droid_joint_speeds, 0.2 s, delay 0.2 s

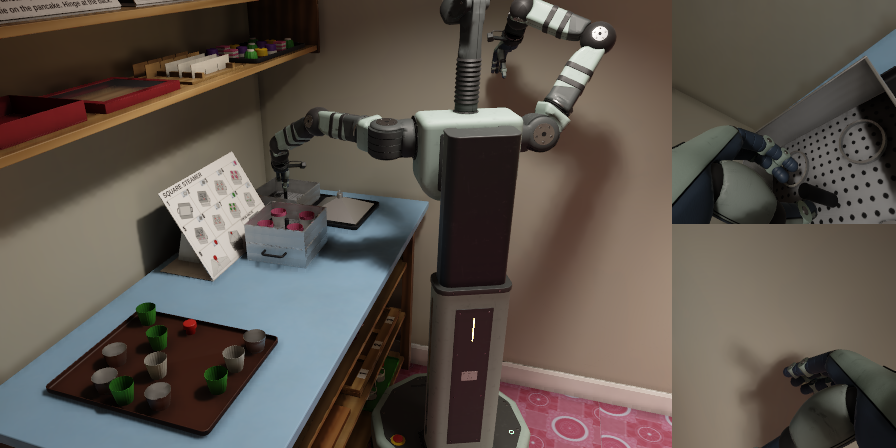R joints 170 39 64 107 83 -32 -27, 401 -202 518, -1 0 -100, 100 0 -1, 81, tips 13 -10 103, 18 89 104, 3 90 105, -11 90 102. L joints 96 36 -16 43 -32 -12 -13, 612 522 78, 5 1 -100, -100 -2 -5, 28, tips 13 -19 105, 20 -59 105, 5 -59 105, -9 -34 55. Torso joints 777. Base. Camera -1470 444 863, 91 -5 -42, -7 -100 -3

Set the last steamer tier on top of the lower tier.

[0.00, 0.00, 0.00, 0.00, 0.00, 0.00, 0.00, 0.00, 0.000, 0.000, 0.000, 0.000, 0.000, 0.000, 0.000, 0.000, 0.000, 0.000, 0.000, 0.000, -0.12, 0.01, 0.07, -0.12, 0.00, -0.02, 0.02, 0.66, 0.000, 0.000, 0.000, 0.000, 0.000, 0.000, 0.000, 0.000, 0.000, 0.000, 0.000, 0.000, 0.000, 0.000, 0.000, 0.00]
